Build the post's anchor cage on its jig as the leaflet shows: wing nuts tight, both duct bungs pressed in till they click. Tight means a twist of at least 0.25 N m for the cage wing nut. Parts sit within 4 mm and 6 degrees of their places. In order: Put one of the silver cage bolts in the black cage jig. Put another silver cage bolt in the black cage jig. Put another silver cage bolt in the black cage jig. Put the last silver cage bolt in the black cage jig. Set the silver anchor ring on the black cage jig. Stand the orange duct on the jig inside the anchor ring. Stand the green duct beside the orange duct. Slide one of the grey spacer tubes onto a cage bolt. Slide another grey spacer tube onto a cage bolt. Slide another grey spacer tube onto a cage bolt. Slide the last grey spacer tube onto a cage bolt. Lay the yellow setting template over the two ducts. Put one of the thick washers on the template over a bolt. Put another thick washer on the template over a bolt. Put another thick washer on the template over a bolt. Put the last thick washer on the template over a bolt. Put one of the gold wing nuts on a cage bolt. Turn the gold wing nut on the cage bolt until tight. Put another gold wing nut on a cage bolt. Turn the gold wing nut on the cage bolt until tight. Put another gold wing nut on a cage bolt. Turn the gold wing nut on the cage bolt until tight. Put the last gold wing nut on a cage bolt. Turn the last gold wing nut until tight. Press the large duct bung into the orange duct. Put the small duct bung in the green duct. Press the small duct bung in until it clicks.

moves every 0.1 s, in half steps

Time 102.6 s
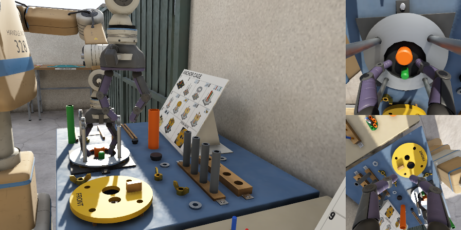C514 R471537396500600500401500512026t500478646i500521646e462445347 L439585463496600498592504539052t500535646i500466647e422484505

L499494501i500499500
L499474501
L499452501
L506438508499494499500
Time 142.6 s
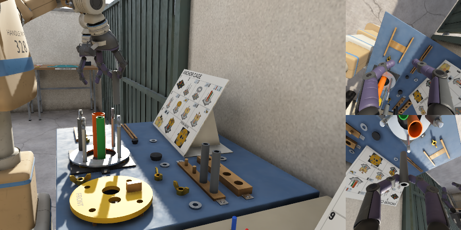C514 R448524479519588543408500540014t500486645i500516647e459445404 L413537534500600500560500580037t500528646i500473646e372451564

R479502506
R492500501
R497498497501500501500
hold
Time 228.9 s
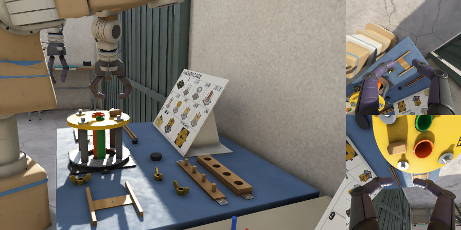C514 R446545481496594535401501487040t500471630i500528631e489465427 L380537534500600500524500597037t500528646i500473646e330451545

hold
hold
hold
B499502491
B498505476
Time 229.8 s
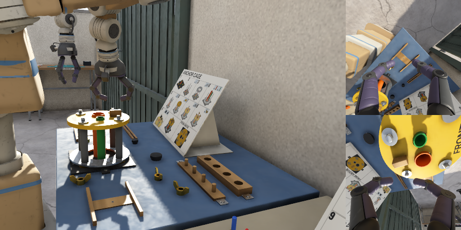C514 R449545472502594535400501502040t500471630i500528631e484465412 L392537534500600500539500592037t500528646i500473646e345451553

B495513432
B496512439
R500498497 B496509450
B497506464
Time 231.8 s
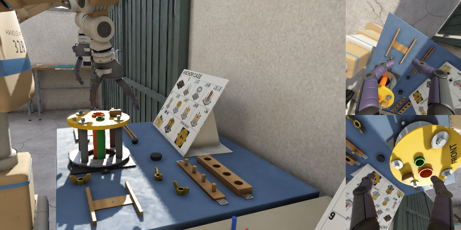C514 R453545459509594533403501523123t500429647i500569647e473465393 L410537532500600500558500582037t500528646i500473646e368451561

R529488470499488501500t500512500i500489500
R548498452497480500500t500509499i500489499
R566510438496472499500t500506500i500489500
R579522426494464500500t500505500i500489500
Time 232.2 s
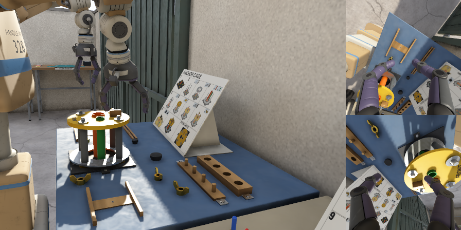C514 R465546448503595532400501506096t500442646i500555647e477467378 L410537532500600500558500582037t500528646i500473646e368451561

R583528424494460500500t500505500i500488500
R583534424493454499500t500507500i500488500
R584538423493450499500t500508500i500488500e499512453
R582542426493452499500t500508500i500488500
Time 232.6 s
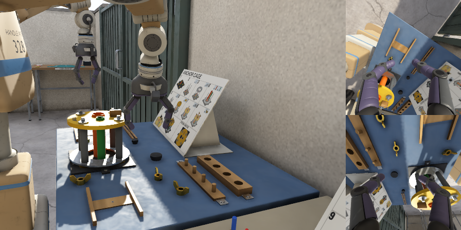C514 R483554432492596527404500473074t500450646i500541647e478472363 L410537532500600500558500582037t500528646i500473646e368451561

R581544427493452496500t500508500i500488500
R576550429494452495500t500508500i500488500
R572556433494456495500t500508500i500495500
R562562442494464495500t500509500i500495500
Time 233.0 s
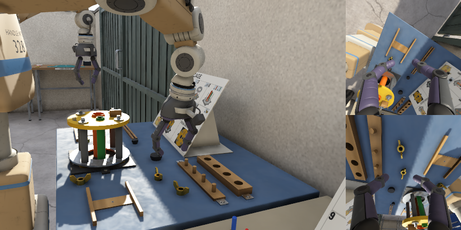C514 R499566417486597519418499443053t500460646i500530647e478475363 L410537532500600500558500582037t500528646i500473646e368451561

R547562456496470496500t500512500i500496500
R527550476498480496500t500512500
R511536488498488496500t500511497i500483495
R501518496t500504500i500499500
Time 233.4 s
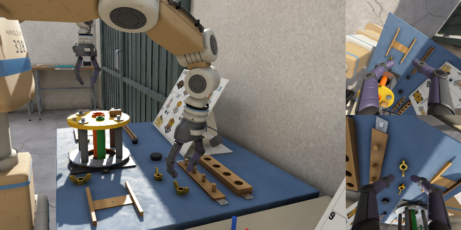C514 R505576412485598516426500433028t500474645i500520645e479481368 L410537532500600500558500582037t500528646i500473646e368451561

R499506499
hold
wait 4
R496496499
hold
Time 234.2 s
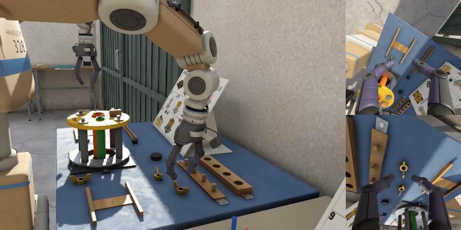C514 R505577412486598515426500433035t500474646i500525647e479481368 L410537532500600500558500582037t500528646i500473646e368451561

hold
R497500500
R496514499500498500500
R496530499500496500500
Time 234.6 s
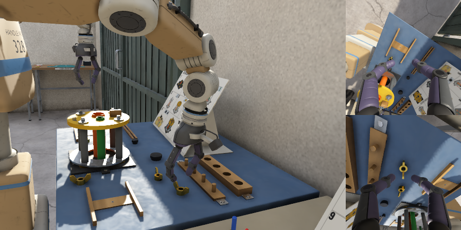C514 R504579412486598515426500432035t500474646i500526647e479482368 L410537532500600500558500582037t500528646i500473646e368451561

R496538499
R496538499
R496530499
R499518499
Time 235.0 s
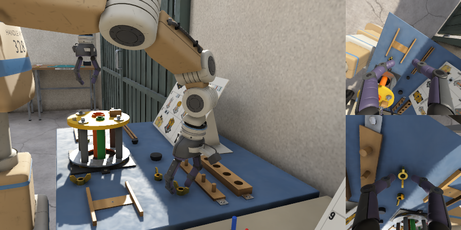C514 R504587413485598515427500432035t500474646i500526647e478487371 L410537532500600500558500582037t500528646i500473646e368451561

R499508499
hold
hold
R497498500
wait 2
Rt500506500i500495500
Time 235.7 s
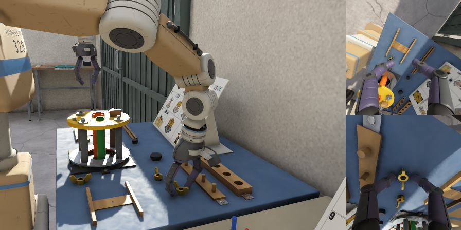C514 R504588413486598515427500432035t500474646i500526647e478488371 L410537532500600500558500582037t500528646i500473646e368451561

hold
Rt500506500i500495500
Rt500506500i500495500
Rt500506500i500495500
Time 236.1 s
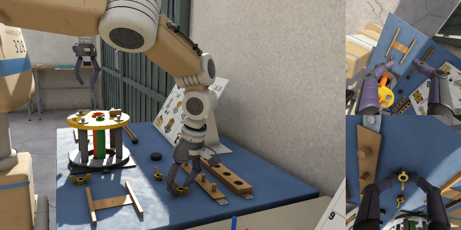C514 R504588413486598515427500432022t500481647i500520647e478488371 L410537532500600500558500582037t500528646i500473646e368451561

Rt500506500i500495500
Rt500504498i500496498
Rt500508496i500488495
Rt500513494i500480492
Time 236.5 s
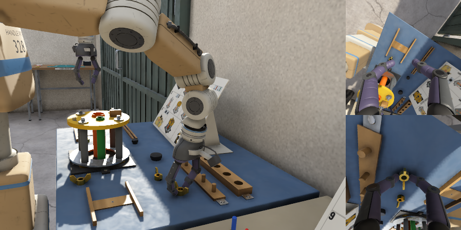C514 R504588413486598515427500432018t500484646i500519647e478488371 L410537532500600500558500582037t500528646i500473646e368451561

Rt500515493i500477490
R499492499t500512495i500482493
R496476499t500507498i500490497
R492456503500496500500
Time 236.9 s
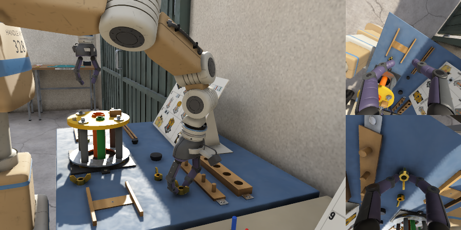C514 R504586413486598515427500432016t500484646i500517646e478487370 L410537532500600500558500582037t500528646i500473646e368451561

R477442517500488500500
R461434532500480500500i500489496
R443428549500470500500t500508497i500488496e499446523
R432426562500460500500t500510496i500485494
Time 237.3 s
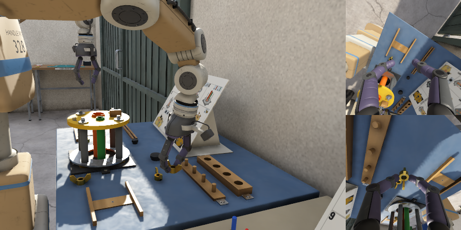C514 R497573419484598513438501422017t500484646i500518646e478478371 L410537532500600500558500582037t500528646i500473646e368451561

R425428567499454501500t500511495i500483493
R421430571499450501500t500513495i500481492
R419432570500450503500t500514494i500479491
R421434569500450503500t500515493i500477489
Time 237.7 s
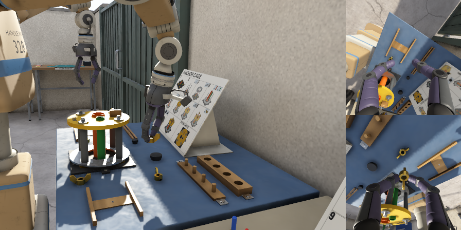C514 R481558434481598507469500405015t500485646i500517646e476467382 L410537532500600500558500582037t500528646i500473646e368451561

R421436571500450500500
R421440571500454500500t500516493i500477490
R423448566500460503500
R431458557500468503500
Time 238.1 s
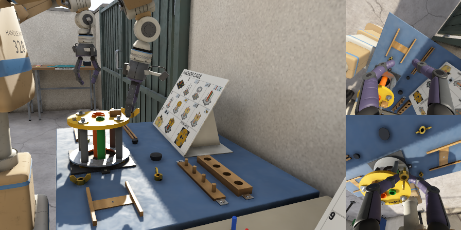C514 R464546449479598499502500400015t500485646i500517646e469458398 L410537532500600500558500582037t500528646i500473646e368451561

R450478541500480500500
R468494527500488500500
R484500512501494501500
R493500502t500510496i500484494
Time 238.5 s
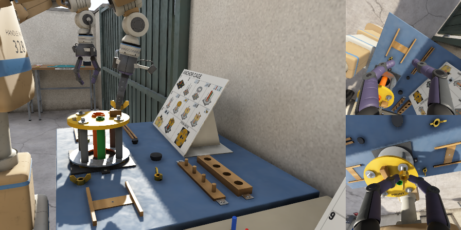C514 R456544456479598497513499401015t500485646i500517646e464457406 L410537532500600500558500582037t500528646i500473646e368451561

Rt500506498i500490497
hold
Ri500489496
hold
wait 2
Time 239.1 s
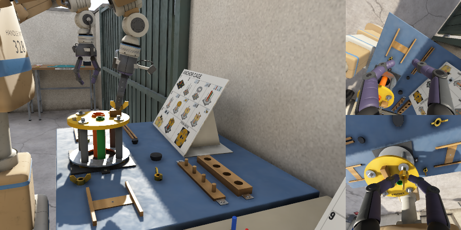C514 R456544457479598497513500401016t500484646i500517646e464457406 L410537532500600500558500582037t500528646i500473646e368451561

hold
R500498494
hold
hold
hold
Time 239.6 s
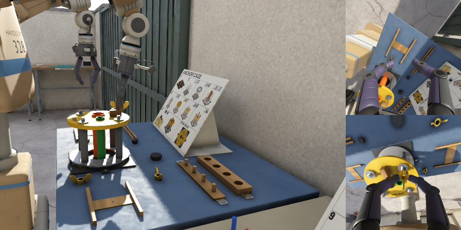C514 R456544456479598497513500401016t500484646i500517646e465457405 L410537532500600500558500582037t500528646i500473646e368451561

R496512499500500497500
R493526499500500494500
R494528498500500494500
R497522497
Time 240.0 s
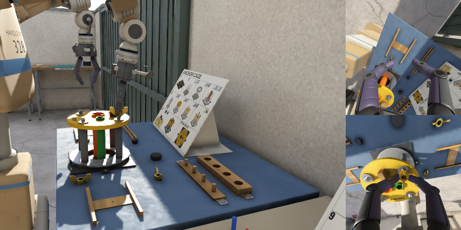C514 R456549457482598497513499401016t500484646i500517646e465459407 L410537532500600500558500582037t500528646i500473646e368451561

R498510496
R498502496
Rt500509496i500487495
Rt500511496i500484494
Rt500509497i500487496 L500496494t500496500i500504500
Rt500503499i500496499 L506488478496504499500
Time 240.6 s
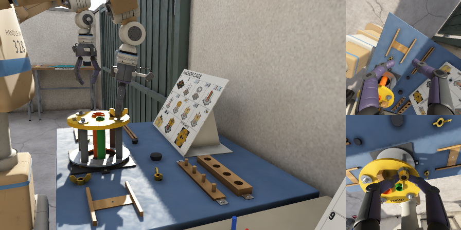C514 R456550457482598497513499401016t500484646i500517646e465460407 L410537532500600500558500582036t500527646i500474646e368450561

Rt500499500i500501500 L514482457493510496500t500496500i500504500
Rt500496500i500503500 L528490429485516492500t500496500i500504500
R498500496500502500500t500495500i500505500 L538502403478524491500t500496500i500504500
R500498497498518496500t500483500i500516500 L544512390470530492500t500496500i500504500
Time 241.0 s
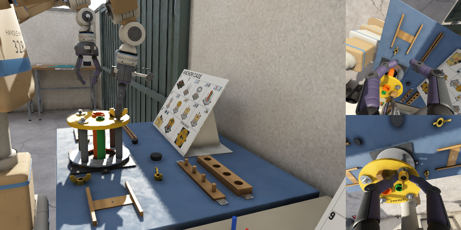C514 R456550456482598497513499401023t500481646i500520646e465461407 L415536518503599490567505574025t500521646i500479646e374450558

R500492497498538490500t500485500i500512500 L547520381464534492500t500496499i500506498e556528485
R498490496498554487500t500491500 L547524381464536492500t500485494i500523491
R497490495498564485500 L548524382464534495500t500495499i500508498
R497490495498568485500e499494499 L546524391469530496500t500487495i500518492
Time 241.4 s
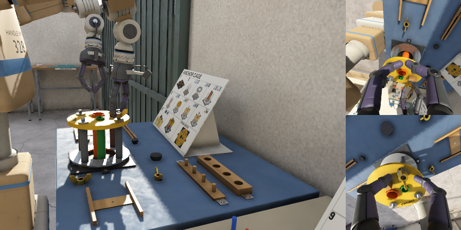C514 R456549456490599500477498403048t500467646i500532646e466461405 L426540493501594465584518552000t500510642i500494641e387457554

R497490497496566486500e490482505 L539524401474524499500t500508504i500488505
R499492499499540492500e491486508 L526524432483514498500
R497496497500514497500 L515526459490506499500
L505532483496502499500
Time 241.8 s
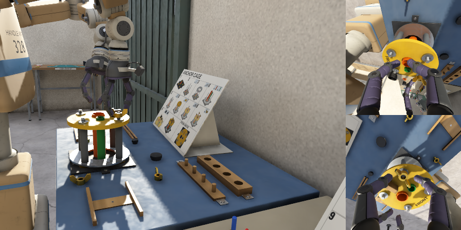C514 R456548456497600501447499415048t500467646i500532646e465458405 L432546478496588453589524538016t500517646i500484646e398465548

L502534494
L499528499t500501500
R500496494500502500500 L499518499
R508496473498514496500 L499508499
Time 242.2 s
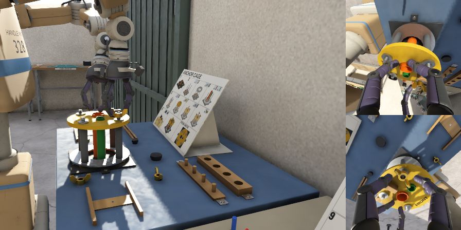C514 R456548456497600501447499415048t500467646i500532646e465458405 L433552477496588452590524538017t500517645i500482646e399469548

R512494450498524493500
R499496441500520494500 Lt500503501
R478498443 Lt500504501
R459498459 Lt500505502
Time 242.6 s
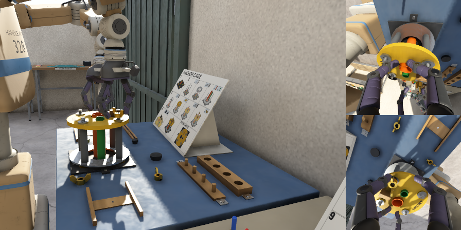C514 R456548445500600501437501422050t500465646i500532646e469458397 L433552477497588452590524538016t500516644i500482646e399469548

R448498481499500501500t500503499
R444498506 Lt500506503
R452498530t500504499
R472498547 L496504499t500507503
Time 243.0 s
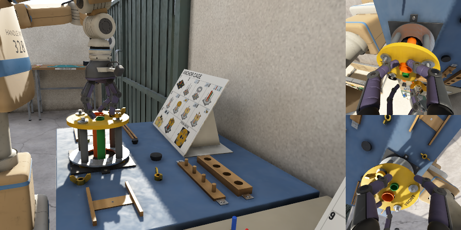C514 R446548446500600500437500423048t500467646i500532646e467458401 L433552477497588453590524538016t500516645i500482646e399469548

R492498554t500502500 Lt500508503
R517498550
R539500537 Lt500508503
R553500512t500497501 Lt500508503
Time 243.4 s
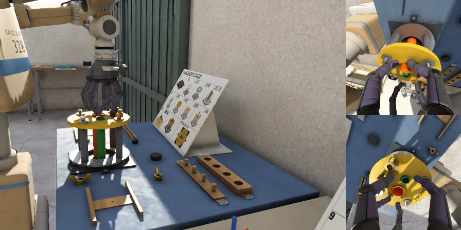C514 R448548456499600500437499422043t500472645i500532646e463459408 L433552477497588453590523538017t500517645i500482646e399469548

R556498488t500495501 Lt500509503
R543498463e519494463
R528498447t500495501e521492455 Lt500509503
R501498442e520492453
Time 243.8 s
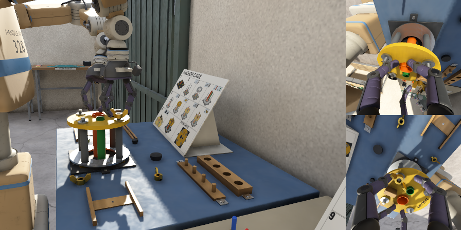C514 R458548451500600500437500422049t500466646i500532646e467458402 L433552477497588452590523538018t500517646i500482646e399469548

R477498445
R457498462 Lt500510503
R445498484t500503499
R443500511t500504499
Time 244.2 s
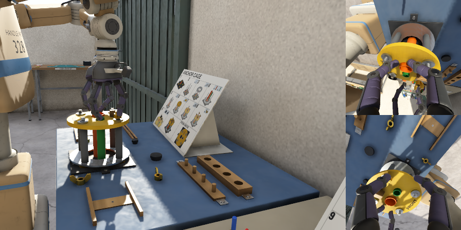C514 R451548443500600501437501422052t500463647i500532646e469457397 L433552477497588452590523538018t500517646i500482646e399469548

R452498533t500505499 Lt500511503
R473498548t500504499
R496498555t500503499
R523500550
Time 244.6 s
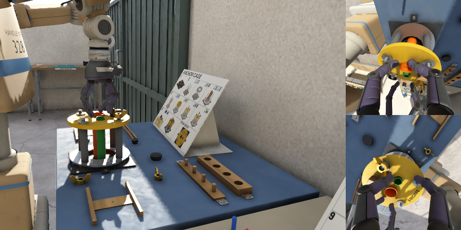C514 R445548452500600500437500422045t500470645i500532646e464458407 L433552477497588453590523538019t500518646i500482646e399469548

R542498534t500499501
R553498507t500497501
R554498484t500495501
R542500462t500495501 Lt500510503
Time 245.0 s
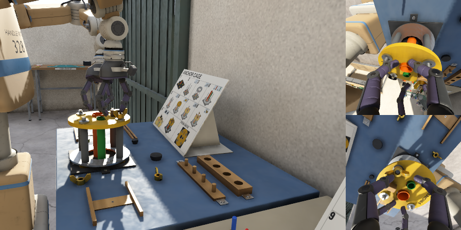C514 R455548455499600500437499422045t500471645i500532646e465458406 L433552477497588452590523538019t500519646i500482646e399469548

R524498446t500495501
R496498441t500497501
R474498448
R454498467t500502500
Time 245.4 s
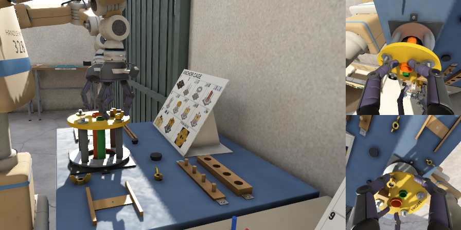C514 R455548445500600501437500422052t500463647i500532646e469458397 L433552477497588452590523537019t500519646i500482646e399469548

R444500488e494492510 Lt500509503
R444500515t500505499e484496534
R455498535
R476498551t500505499
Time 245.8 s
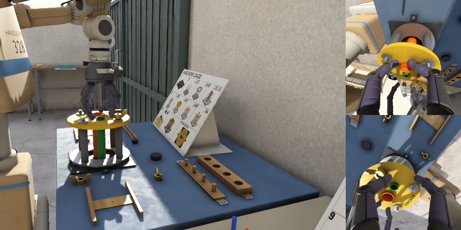C514 R445548447500600500437500423048t500467646i500532646e466457403 L433552477497588452590523538019t500518646i500482646e399469548

R499498555
R527498545
R546498530 Lt500508503
R553500504t500497501
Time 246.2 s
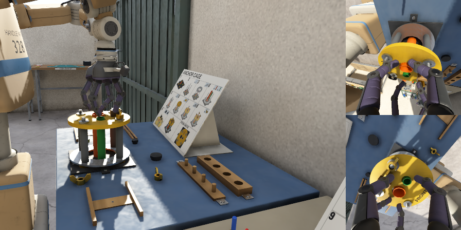C514 R450548456499600500437499422043t500472645i500532646e463458408 L433552477497588452590523538019t500519646i500482646e399469548

R551500481t500496501
R539498459t500495501
R521498443
R494498441t500497500 Lt500508502
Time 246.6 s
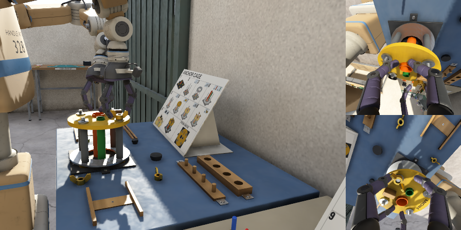C514 R458549450500600500437500422049t500466646i500532646e468458401 L433552477497588452590523537019t500518646i500482646e399469548

R470498449
R451498470t500502500
R443498492 Lt500507503
R446500519t500505499
